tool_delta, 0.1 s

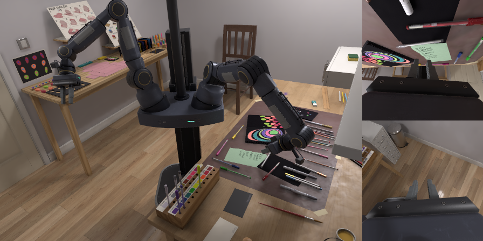R -565 473 1042, -3 80 -60, -100 0 5, 24. L 317 753 932, -38 71 60, -85 0 -53, 20. Base. Camera 820, -5 51 86, 100 10 0

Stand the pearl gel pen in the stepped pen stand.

R500500500 L497493501487500486500 B500500500
